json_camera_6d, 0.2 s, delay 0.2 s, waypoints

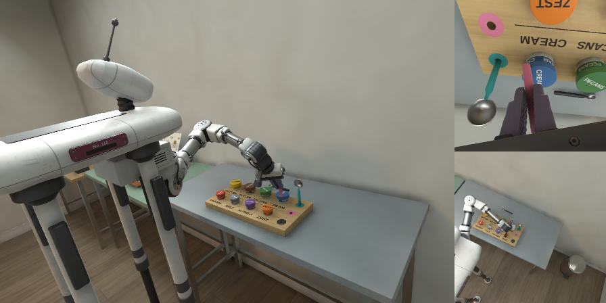R 222 148 1115, 50 66 56, -82 15 55, 10. Base. Camera 649, -16 -94 -31
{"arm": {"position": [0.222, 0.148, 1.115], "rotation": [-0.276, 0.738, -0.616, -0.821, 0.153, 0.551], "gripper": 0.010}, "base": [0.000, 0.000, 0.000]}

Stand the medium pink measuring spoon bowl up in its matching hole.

{"arm": {"position": [0.244, 0.182, 1.063], "rotation": [-0.384, 0.850, -0.360, -0.737, -0.047, 0.675], "gripper": 0.000}, "base": [0.000, 0.000, 0.000]}
